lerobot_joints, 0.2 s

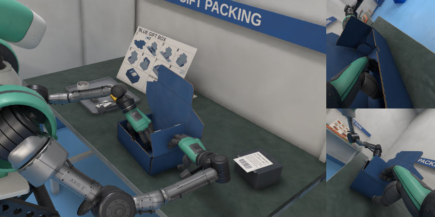R joints 43 26 -14 63 104 -92 -84, 537 -161 93, 0 62 -79, 1 79 62, 60, tips 15 10 125, 21 84 125, 4 86 126, -13 87 122, -28 89 109. L joints 38 25 -36 94 58 -71 -48, 517 56 17, 18 2 -98, -19 98 -2, 68, tips 14 -5 124, 20 -88 125, 4 -89 125, -12 -90 121, -27 -90 109. Torso joints 250. Base. Camera -33 -926 817, 48 73 -49, 85 -52 6
{"right_j1.pos": 43.1, "right_j2.pos": 26.2, "right_j3.pos": -13.7, "right_j4.pos": 62.6, "right_j5.pos": 104.5, "right_j6.pos": -91.9, "right_j7.pos": -84.1, "right_grip.pos": 62, "right_thumb_x.pos": 15.0, "right_thumb_y.pos": 10.2, "right_thumb_z.pos": 124.5, "right_index_x.pos": 20.6, "right_index_y.pos": 83.9, "right_index_z.pos": 124.9, "right_middle_x.pos": 4.1, "right_middle_y.pos": 85.8, "right_middle_z.pos": 125.5, "right_ring_x.pos": -12.8, "right_ring_y.pos": 87.0, "right_ring_z.pos": 121.6, "right_little_x.pos": -27.7, "right_little_y.pos": 89.0, "right_little_z.pos": 109.0, "left_j1.pos": 37.6, "left_j2.pos": 25.2, "left_j3.pos": -35.9, "left_j4.pos": 94.1, "left_j5.pos": 57.6, "left_j6.pos": -70.7, "left_j7.pos": -47.6, "left_grip.pos": 71, "left_thumb_x.pos": 13.6, "left_thumb_y.pos": -5.4, "left_thumb_z.pos": 124.0, "left_index_x.pos": 19.6, "left_index_y.pos": -87.9, "left_index_z.pos": 125.2, "left_middle_x.pos": 4.2, "left_middle_y.pos": -88.6, "left_middle_z.pos": 125.1, "left_ring_x.pos": -12.1, "left_ring_y.pos": -90.4, "left_ring_z.pos": 121.2, "left_little_x.pos": -27.4, "left_little_y.pos": -90.5, "left_little_z.pos": 108.8, "t1.pos": 250.0, "forward.pos": 0.0, "left.pos": 0.0, "turn_left.pos": 0.0}

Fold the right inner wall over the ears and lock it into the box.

{"right_j1.pos": 44.0, "right_j2.pos": 22.2, "right_j3.pos": -14.3, "right_j4.pos": 59.5, "right_j5.pos": 104.9, "right_j6.pos": -91.4, "right_j7.pos": -86.5, "right_grip.pos": 66, "right_thumb_x.pos": 14.6, "right_thumb_y.pos": 7.3, "right_thumb_z.pos": 124.6, "right_index_x.pos": 20.6, "right_index_y.pos": 85.6, "right_index_z.pos": 124.9, "right_middle_x.pos": 4.1, "right_middle_y.pos": 86.8, "right_middle_z.pos": 125.5, "right_ring_x.pos": -12.8, "right_ring_y.pos": 86.8, "right_ring_z.pos": 121.6, "right_little_x.pos": -27.6, "right_little_y.pos": 88.8, "right_little_z.pos": 109.0, "left_j1.pos": 37.4, "left_j2.pos": 24.8, "left_j3.pos": -36.7, "left_j4.pos": 92.4, "left_j5.pos": 56.9, "left_j6.pos": -70.4, "left_j7.pos": -48.3, "left_grip.pos": 71, "left_thumb_x.pos": 15.3, "left_thumb_y.pos": -5.3, "left_thumb_z.pos": 124.3, "left_index_x.pos": 20.6, "left_index_y.pos": -88.5, "left_index_z.pos": 125.7, "left_middle_x.pos": 4.2, "left_middle_y.pos": -88.8, "left_middle_z.pos": 125.1, "left_ring_x.pos": -12.1, "left_ring_y.pos": -90.4, "left_ring_z.pos": 121.2, "left_little_x.pos": -27.1, "left_little_y.pos": -92.1, "left_little_z.pos": 108.6, "t1.pos": 249.3, "forward.pos": 0.0, "left.pos": 0.0, "turn_left.pos": 0.0}
